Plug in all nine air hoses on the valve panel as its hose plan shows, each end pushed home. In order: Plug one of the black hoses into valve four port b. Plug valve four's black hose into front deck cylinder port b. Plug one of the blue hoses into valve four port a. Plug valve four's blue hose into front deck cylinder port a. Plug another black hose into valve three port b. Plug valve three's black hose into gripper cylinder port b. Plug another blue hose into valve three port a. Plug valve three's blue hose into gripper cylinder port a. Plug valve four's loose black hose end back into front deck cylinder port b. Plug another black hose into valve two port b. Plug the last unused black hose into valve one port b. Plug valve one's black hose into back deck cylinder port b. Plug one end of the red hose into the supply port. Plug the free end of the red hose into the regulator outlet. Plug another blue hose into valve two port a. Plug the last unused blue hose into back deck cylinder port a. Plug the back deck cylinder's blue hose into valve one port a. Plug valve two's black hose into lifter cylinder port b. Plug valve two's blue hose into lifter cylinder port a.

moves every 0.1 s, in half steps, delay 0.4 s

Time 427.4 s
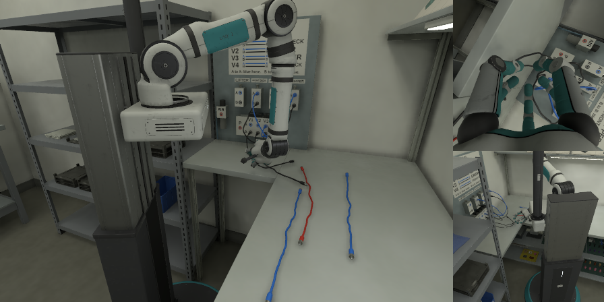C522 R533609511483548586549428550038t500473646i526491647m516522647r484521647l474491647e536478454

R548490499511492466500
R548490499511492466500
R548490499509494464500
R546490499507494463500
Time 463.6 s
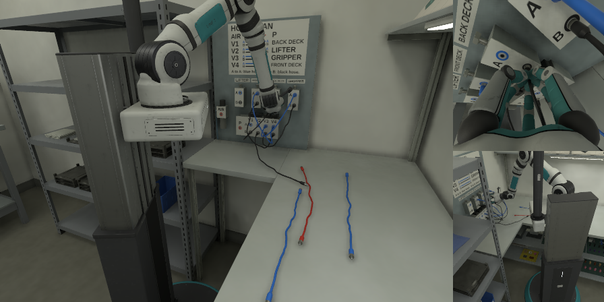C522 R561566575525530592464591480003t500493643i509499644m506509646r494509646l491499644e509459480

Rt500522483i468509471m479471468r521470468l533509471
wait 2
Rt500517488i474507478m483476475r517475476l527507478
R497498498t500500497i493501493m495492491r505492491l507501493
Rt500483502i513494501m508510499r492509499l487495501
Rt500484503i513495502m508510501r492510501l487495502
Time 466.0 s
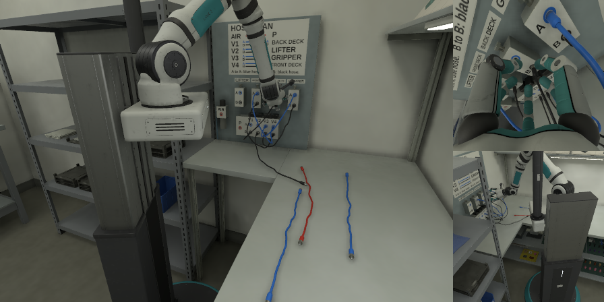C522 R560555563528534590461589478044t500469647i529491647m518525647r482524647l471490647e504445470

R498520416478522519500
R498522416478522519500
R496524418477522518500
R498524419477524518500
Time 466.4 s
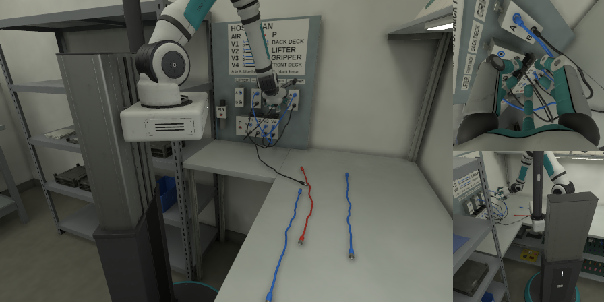C522 R560557544535551578446579472044t500469647i529491647m518525647r482524647l471490647e498436461

R498524419478526519500
R498524419480526517500
R498524419478524516500
R498522422478526516500
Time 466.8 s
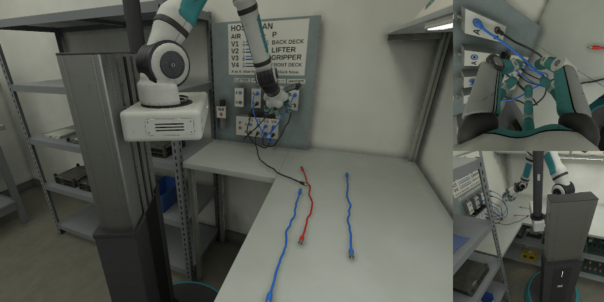C522 R560562528539566564432568471044t500469647i529491647m518525647r482524647l471490647e496432456

R498522422481526516500
R498524422481526516500
R500522423479528514500
R500522423479528514500
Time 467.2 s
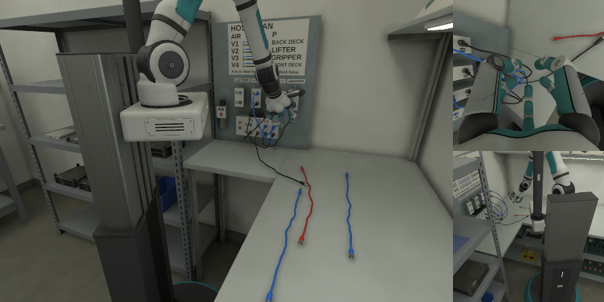C522 R561569507539582542418552476044t500469647i529491647m518525647r482524647l471490647e494430451

R499522424479526514500
R500522426479526514500
R500522426480528513500
R502520427480528513500
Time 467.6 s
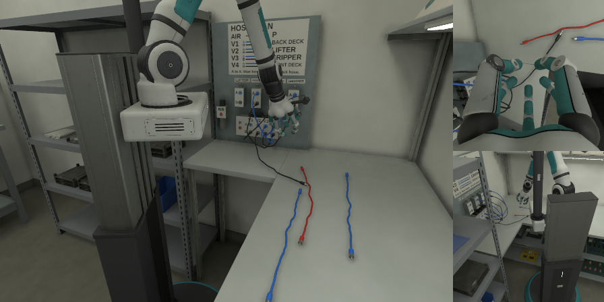C522 R561575491536590524409540486044t500469647i529491647m518525647r482524647l471490647e495430450

R501520428480528513500
R499522427480528513500
R499522427479528512500
R501522428479528512500
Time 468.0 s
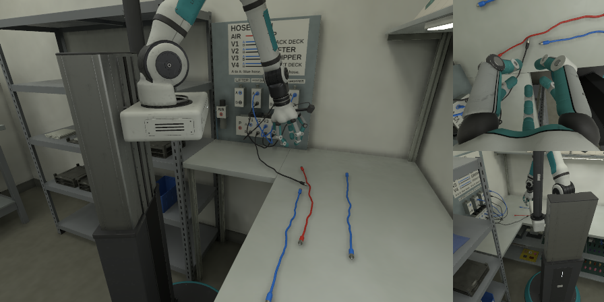C522 R561581472528596501404528502044t500469647i529491647m518525647r482524647l471490647e500432449

R500522430480528513500
R500522430480528513500
R500522430479528512500
R499522432480528510500t500503500i497501500m498498500r502498500l503501500
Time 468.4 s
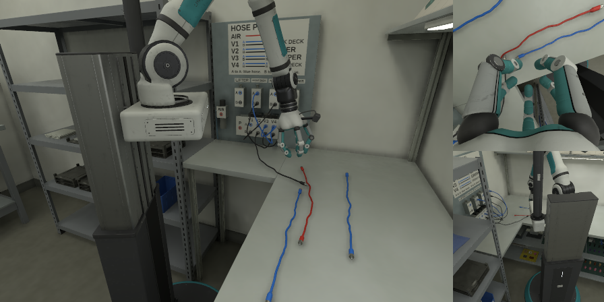C522 R561586456516597481404520520044t500469647i529491647m518525647r482524647l471490647e507437448

R499522432480528510500t500504498i496501498m497496498r503496498l504501498
R500522430480528510500t500507497i491503496m494492496r505492496l509503496
R500524430480528510500t500501499i498501499m499498499r501498499l502501499
R500522433481526508500t500503500i496501499m498497499r502497499l504501499
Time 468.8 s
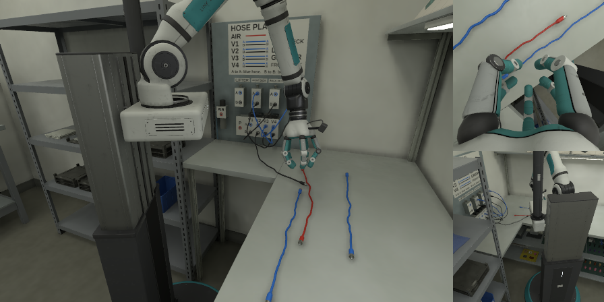C522 R562592440501594465409515538044t500469647i529491647m518525647r482524647l471490647e516444446

R500518443482522507500t500505499i494502498m496495498r504495498l506502498
R499514454486518505500t500507497i491503496m495492496r506493496l509503496
R498510469492514504500t500497501i504499502m503504502r497504502l496499502
R497506478493508502500
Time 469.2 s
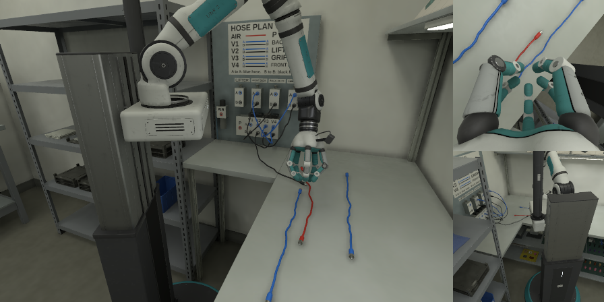C522 R562597424485587453418515555033t500474645i523493645m514519645r486519645l477492645e526453442

R500502487i508497504
R498500493500502500500
R497498498500502500500t500499501
hold
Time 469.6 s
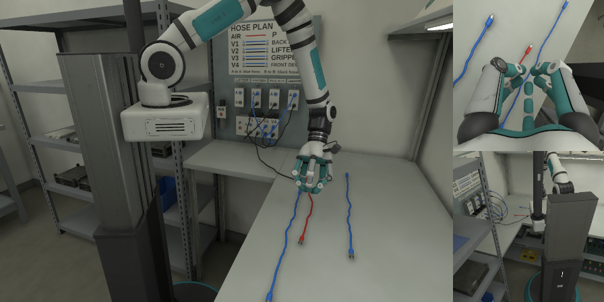C522 R562600415475582448425517564027t500477645i520494644m512517644r488517644l480494644e530459440

hold
hold
R494512488t500501500i499500500
R488528476501500498500t500504498i495502498m497496498r503496498l505501498
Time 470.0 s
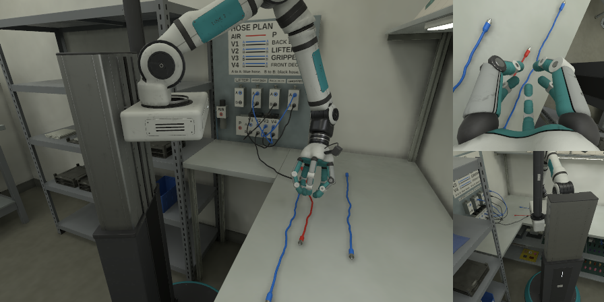C522 R562600414474581447426518565038t500473647i525492647m516522646r484522646l475492646e531459439

R481542466504500498500t500502500i499501500m499499500r501499500l501500500
R477552458504500498500t500502499i498501499m499499499l501500499
R476560452505502496500t500504499i495502498m497496498r503496498l504502498
R476564452508504496500t500499501i501500501m501501501r499501501l498500501
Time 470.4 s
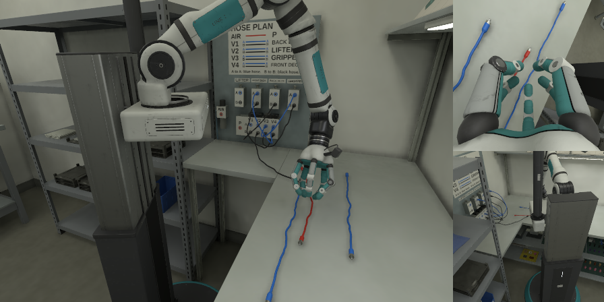C522 R561603412474581447426518565036t500474647i524492646m516521646r484521646l475492646e532461438

R479554462t500502500i497501499m498498500r502497499l503501500
R485542474502502497500t500498501i503499502m501502502r499501502l498499502
R489532484i502499501
R494524491501500498500m501501501
